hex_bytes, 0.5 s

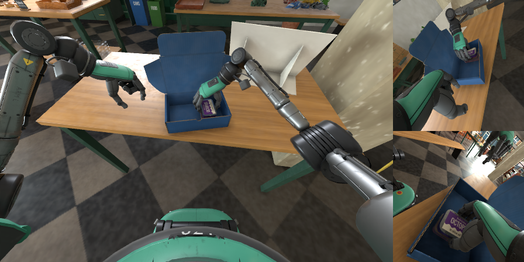R 48 407 409, 0 100 -1, -99 0 -14, 54, tips 15 11 124, 21 79 125, 4 80 126, -12 80 121, -28 82 109. L -206 291 330, 0 100 -1, -78 0 -62, 28, tips 15 -17 124, 15 -77 126, 6 -44 75, -10 -40 66, -21 -39 60. Base. Head 0 46. Camera 1263, 0 81 58, 100 0 0

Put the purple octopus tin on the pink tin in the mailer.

7FF8048A28008037F1989800800800800800800800800800800800800800800800800800800800800800B3E800800800800800800800800800800800800800800800800800800800800
